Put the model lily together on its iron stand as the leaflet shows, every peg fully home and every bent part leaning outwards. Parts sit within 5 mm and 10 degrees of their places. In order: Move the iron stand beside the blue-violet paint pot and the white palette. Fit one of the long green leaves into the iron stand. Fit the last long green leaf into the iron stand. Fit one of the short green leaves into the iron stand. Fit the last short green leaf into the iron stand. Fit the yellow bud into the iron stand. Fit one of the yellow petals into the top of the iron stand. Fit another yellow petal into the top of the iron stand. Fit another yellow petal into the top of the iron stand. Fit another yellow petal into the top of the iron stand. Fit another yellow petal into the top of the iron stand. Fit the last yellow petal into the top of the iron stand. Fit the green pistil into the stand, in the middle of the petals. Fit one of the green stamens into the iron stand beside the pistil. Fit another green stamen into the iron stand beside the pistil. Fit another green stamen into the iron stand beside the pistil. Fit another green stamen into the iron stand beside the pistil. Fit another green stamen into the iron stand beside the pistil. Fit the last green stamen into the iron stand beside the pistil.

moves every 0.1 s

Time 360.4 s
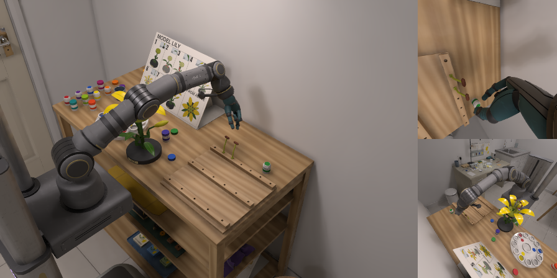C539 R518713531515564425559555559005t518525604i518557605m505528564e442661495

R500519501500501500500
R500526499
R501526496
R501522491
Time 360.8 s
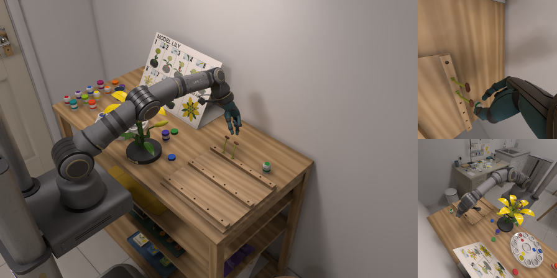C539 R518720531515564424560555558005t518525604i518557605m505528564e443663496

R502518488
R502514487
R502511488
R502509489
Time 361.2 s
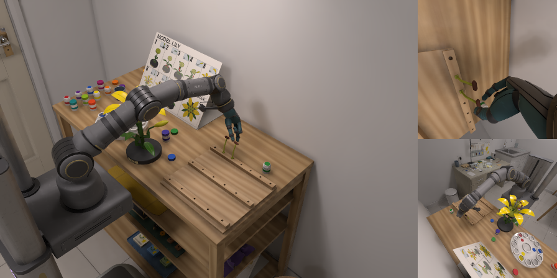C539 R519724527515564424560555558005t518525604i518557605m505528564e444661493

R502508491
R502505494
hold
hold
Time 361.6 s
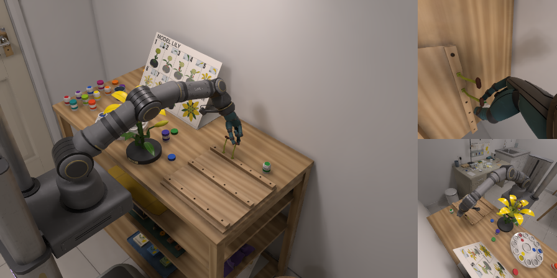C539 R519726525515564424560555558005t518525604i518557605m505528564e444661492

R500500499
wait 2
Rt499503501i500498501
Rt499506500i501495499
Rt500507499i501495499
Rt501509498i500495499
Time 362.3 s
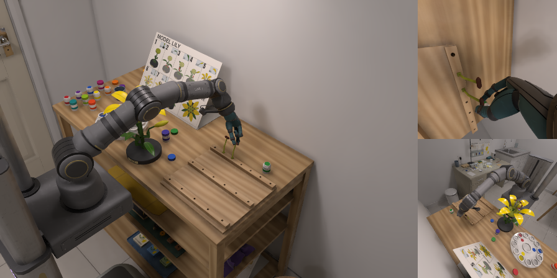C539 R519726525515564424560555558000t517530605i519552604m505528564e444661492

Rt501509498i499495499
Rt501509497i499495498
Rt501509497
hold
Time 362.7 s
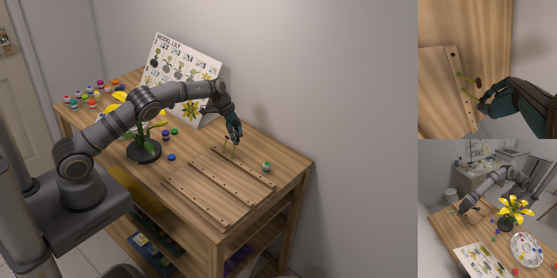C539 R519726525515564425560555558000t518534604i518552604m505528564e444661492

hold
hold
Ri500494499
R499500500
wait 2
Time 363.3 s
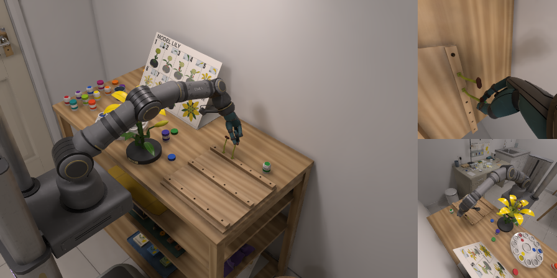C539 R519726525515564425560555558000t518535604i519552605m505528564e444660492

hold
hold
R499491498501500499500
R497481497503500498500
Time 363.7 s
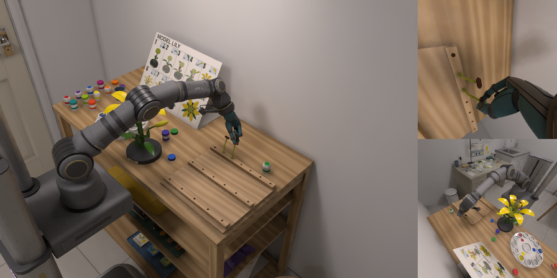C539 R519725525515564425560555558000t518535604i519552605m505528564e444660492

R493468498503501498500
R486460500
R474454504501503499500
R461451508501504500500
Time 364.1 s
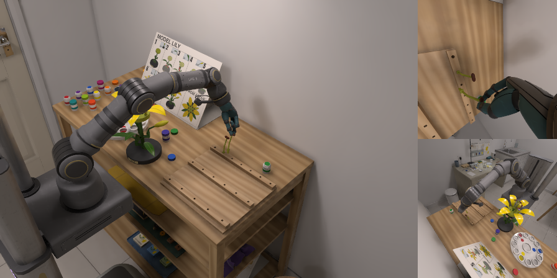C539 R514713526515566426562552559000t518535604i519552605m505528564e440652489

R449448510501505500500
R442446511500506500500
R438445512500507500500
R436445513500507500500
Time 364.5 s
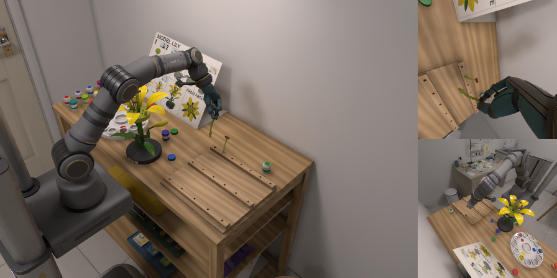C539 R496697530511566426566551556000t518535604i519552605m505528564e430640487

R435445513500507500500e469477493
R435445512500507500500
R435445512500507501500
R436445512500507501500
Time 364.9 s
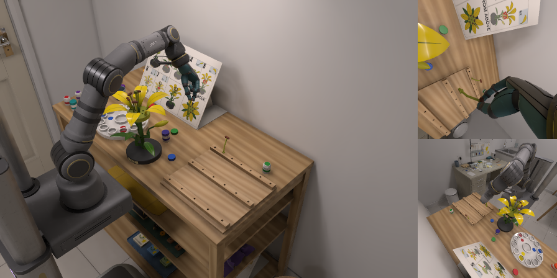C539 R476680534506567426570550551000t518535604i519552605m505528564e420633485

R435447513500507500500
R435452513500507500500
R436467512500507500500
R438483512500507500500
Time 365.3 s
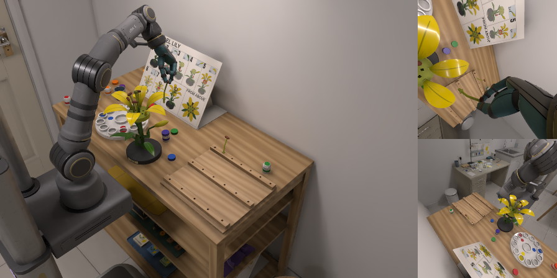C539 R456666538501567426573550546000t518535604i519552605m505528564e413631486

R442501511500506500500
R449514510500505500500
R460522507500504501500
R471524505500503501500
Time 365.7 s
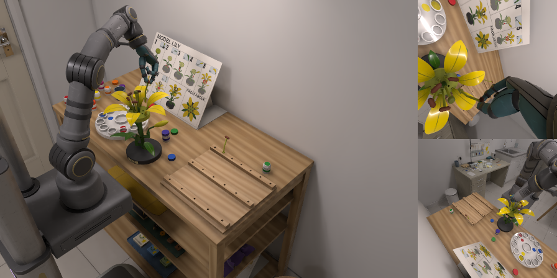C539 R440670542497567426576550543000t518535604i519552605m505528564e408630487

R482524503
R490522502
R496516501
hold
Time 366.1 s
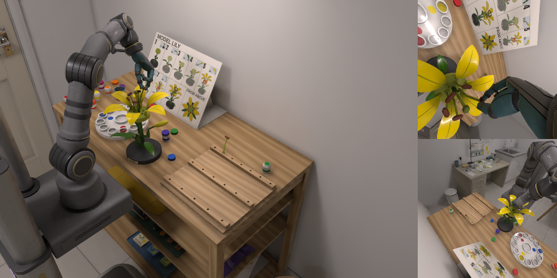C539 R436677542496567426576550542000t518535604i519552605m505528564e408630487

hold
hold
hold
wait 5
R501500499502499497500
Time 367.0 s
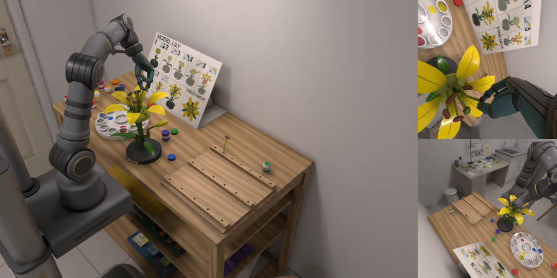C539 R436677542496567426576550542000t518535604i519552605m505528564e408630487

R500501499504498495500
R499501499505497493500
R498502498505497493500
hold
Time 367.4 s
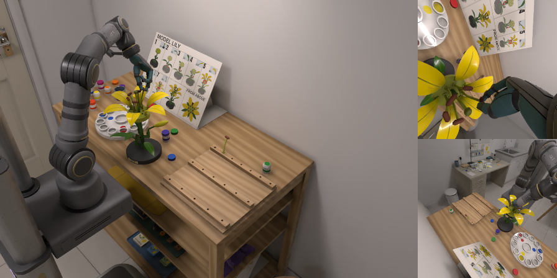C539 R436678542503571429578543546000t518535604i519552605m505528564e406628485

R500501499
R501500500501499499500
R501500500
hold
hold
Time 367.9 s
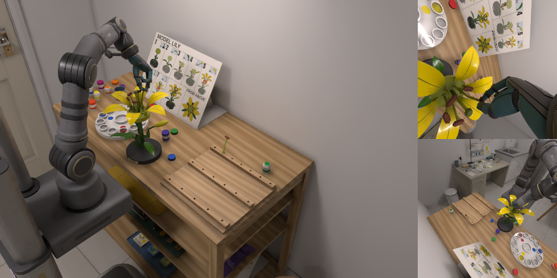C539 R436678542505572430578541547000t518535604i519552605m505528564e404627483

R501500499500501500500
R500501499
hold
R501502499
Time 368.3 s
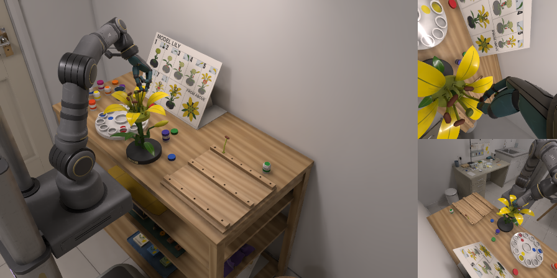C539 R436678542505571430579541547000t518535604i519552605m505528564e404627483

R502502499
R502503499
R502503499
R502503498
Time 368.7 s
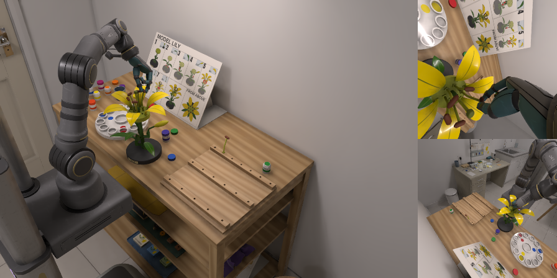C539 R436679542505571430579541547000t518535604i519552605m505528564e404627483

R502503499
hold
R501502500
hold
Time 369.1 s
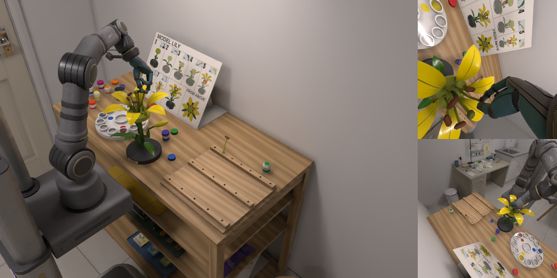C539 R436680542505571430579541547000t518535604i519552605m505528564e405627483

hold
hold
R501502499
R501504499
R501505499
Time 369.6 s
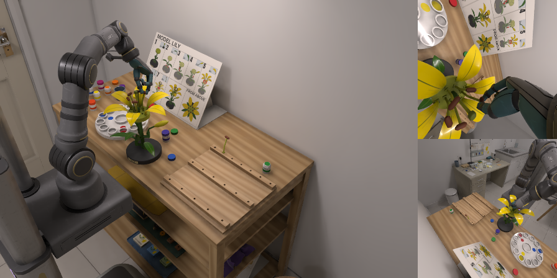C539 R436681542505571430579541547000t518535604i519552605m505528564e405627483

R501506500
R501506500
R501506500
hold
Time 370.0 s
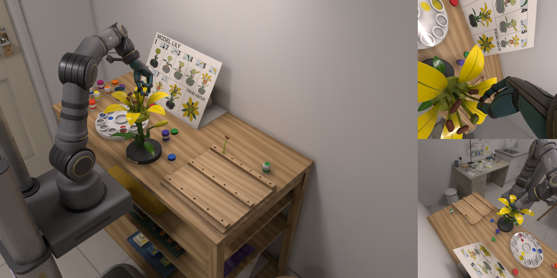C539 R436683542505571430579541547000t518535604i519552605m505528564e405627483

hold
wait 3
Rt504495500i500502500
Rt505496500
Rt505495500i499502500
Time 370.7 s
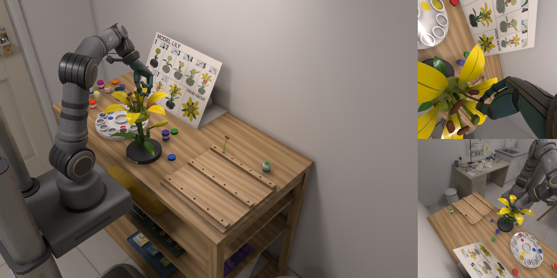C539 R436683542505571430579541547000t521532604i519554605m505528564e405627484

Rt502494501i499502500
Rt497494501i500503500
Rt496494501i500502500
Rt496497501
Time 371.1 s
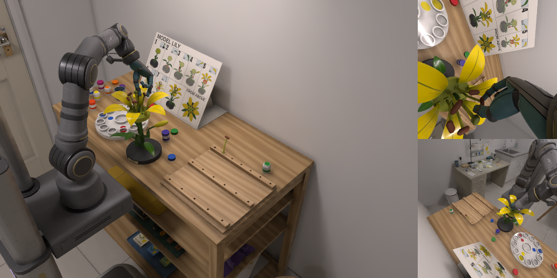C539 R436683542505571430579541547004t520526604i518556605m505528564e405627484

hold
hold
Rt499500500
R501497503
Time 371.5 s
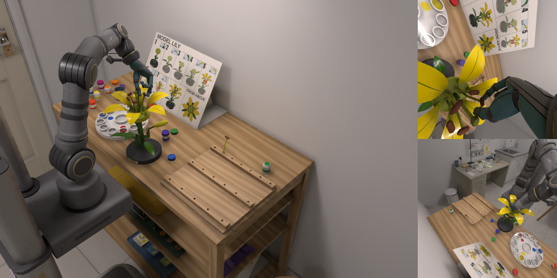C539 R436683542505571430579541547006t518524605i518557605m505528564e405627484

R501491509
R502483514
R504476517
R511476514499499500500
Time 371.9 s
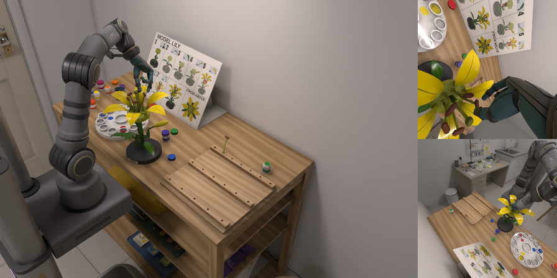C539 R436679545504572430579541547006t518524605i518557605m505528564e406629486

R522481509498498500500
R536493503496496500500
R551506499495494500500
R562518496494492501500
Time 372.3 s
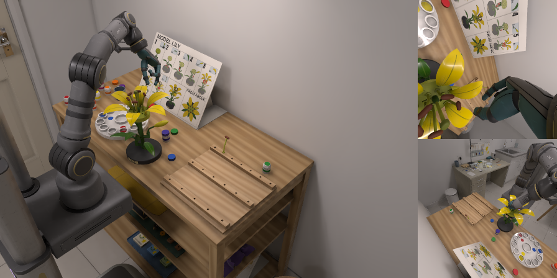C539 R445675547507569428577542548006t518524605i518557605m505528564e410631490

R568525494494490501500e526512505
R571529493493490501500e529514506
R572531493493490500500e530517507
R573532493493490500500
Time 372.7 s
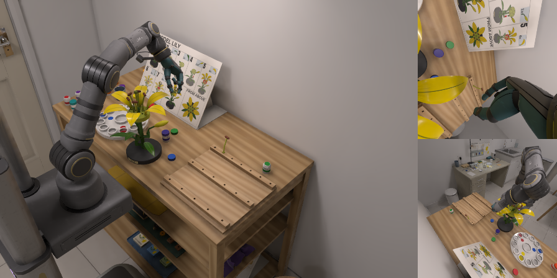C539 R467683545513564424571547552006t518524605i518557605m505528564e418636492

R573533493493490500500
R571535493494490500500
R567538493494490500500
R560543494494491500500
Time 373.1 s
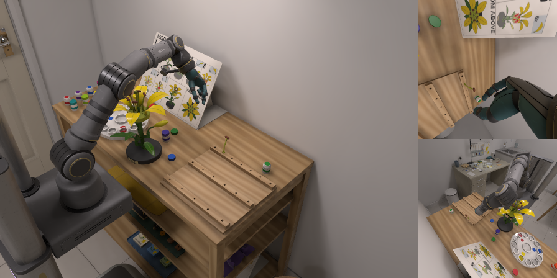C539 R489694543521558421565552555006t518524605i518557605m505528564e428644496

R553546495495492500500
R544547496496493500500
R537544496497494500500
R527535497
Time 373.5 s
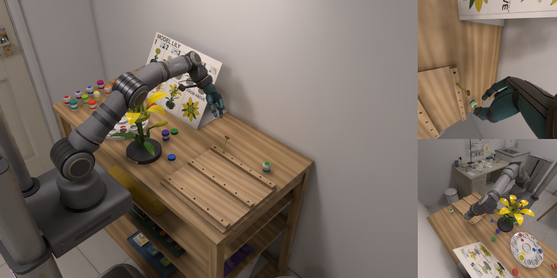C539 R504708541526554420561555557006t518524605i518557605m505528564e435654499

R517522498
hold
hold
hold
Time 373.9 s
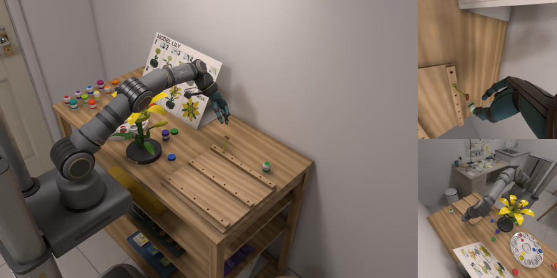C539 R508714541528554420560555558006t518524605i518557605m505528564e437658500

hold
R500509499500499500500
R499518499
R500525496
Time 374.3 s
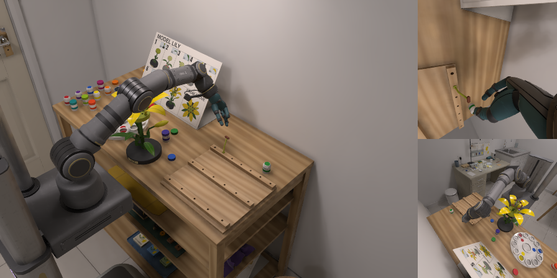C539 R508717541528554420559555558006t518524605i518557605m505528564e437658500

R502525494500499500500
R503521490
R504516487
R505512486
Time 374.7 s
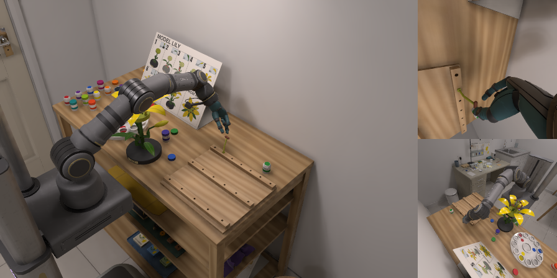C539 R509723538529553421559555559006t518524605i518557605m505528564e438658499

R505509487
R505507489
R504506491
R502504494
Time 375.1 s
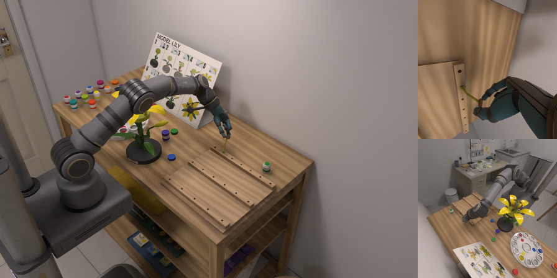C539 R511726535529554421559555559006t518524605i518557605m505528564e439657498

R501502496e503500496
hold
hold
hold
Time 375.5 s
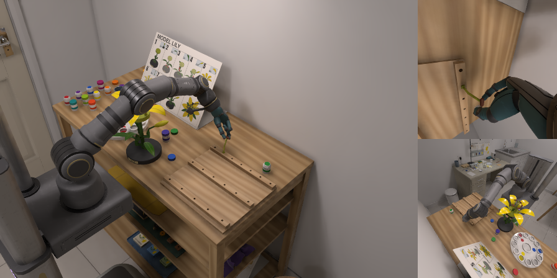C539 R511726534529554421559555559006t518524605i518557605m505528564e439657497

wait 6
Rt500509498i501498500
Ri501495499
Ri500495499
Rt501506499i500495499
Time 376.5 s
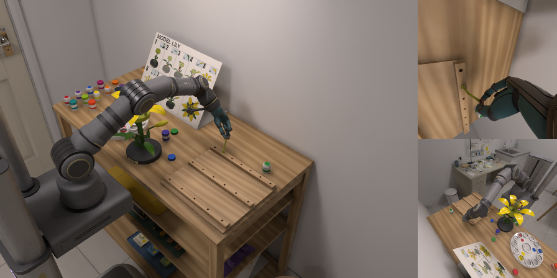C539 R511726534529554421559555559000t518532603i519553604m505528564e439657497

Rt501506499i499495499
Rt501506499
Rt501508497i499495498
Rt501509497i500495498
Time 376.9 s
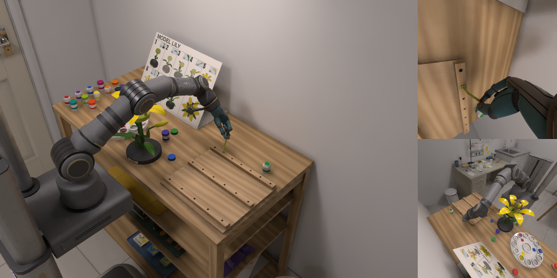C539 R511726534529554421559555559000t518534604i518552604m505528564e439657497

hold
Rt501507497
hold
hold
R498491498501500498500
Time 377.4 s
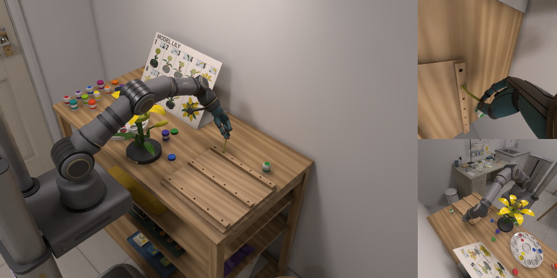C539 R511726534529554421559555559000t518535603i519552604m505528564e439657497

R497482497503500497500
R499469494
R502460490503500501500
R507453481502501506500
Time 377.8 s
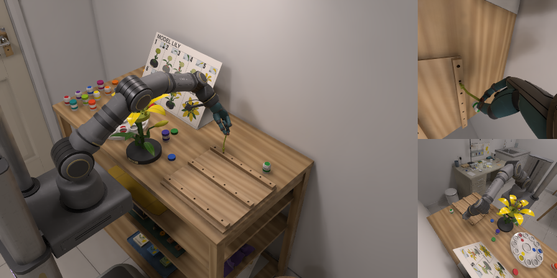C539 R510719533530555422560552560000t519535603i519553604m505528564e437652494

R513448471503501511500
R518448458506502515500
R522452448510501519500
R526460442516501520500
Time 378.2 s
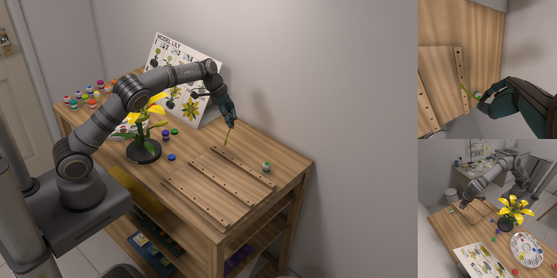C539 R514704522521563425553557563000t519535603i519553604m505528564e438647485

R528468442521500519500
R532474450527499513500
R535479460530498506500
R540482474532498496500e511505459
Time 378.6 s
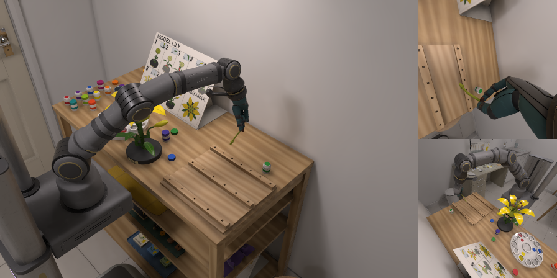C539 R523695506510582444544547577000t519536603i519553604m505528564e442646472

R544484486531500488500e508506464
R548484495528502480500
R551483501524505475500
R551483502518509471500
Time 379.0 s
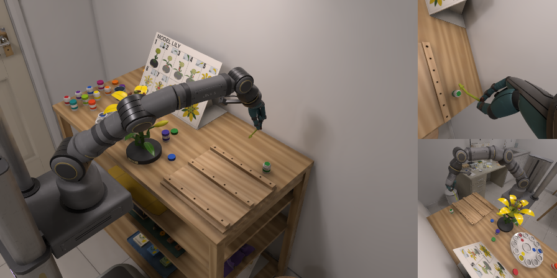C539 R538691504524593471550514586000t519536603i519553604m505528564e444648462

R550483502514512470500
R546482498509514470500
R541482496505515472500
R533484494502515475500
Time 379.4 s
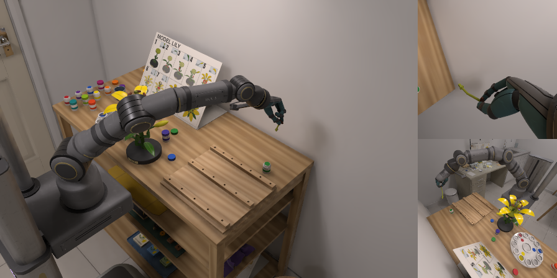C539 R553685503548584476561487578000t519536603i519553604m505528564e444648462

R526485495501513479500
R516489497500509486500
R508493499500505492500
hold
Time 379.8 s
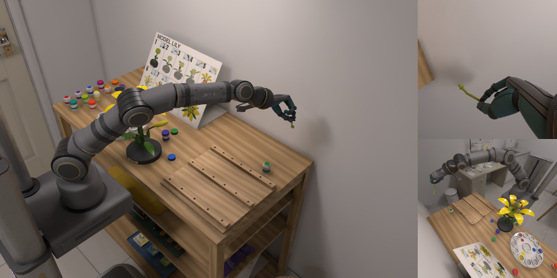C539 R560681501559575470567475570000t519536603i519553604m505528564e443646468

hold
hold
hold
B500501500
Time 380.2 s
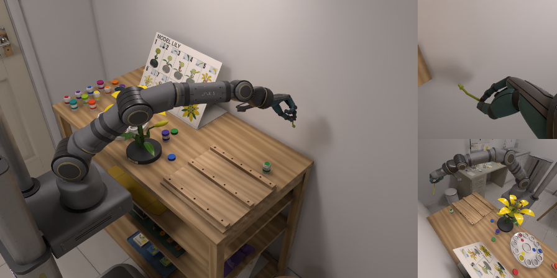C539 R560681501560574470567474570000t519536603i519553604m505528564e443646469

B500507500
B500517500
B500530500
B500542500
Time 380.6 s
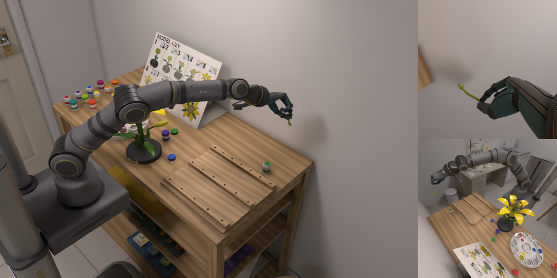C539 R556681505560574470567474570000t519536603i519553604m505528564e438646473

R498499502 B500552500
B500559499
B500564499
B500566500
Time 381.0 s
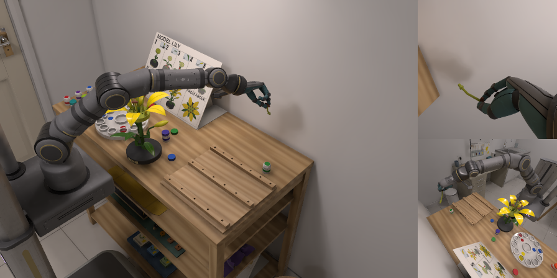C539 R540681523560574470567474570000t519536603i519553604m505528564e421646490

B500566500
B500563499
B500558499
B500550500
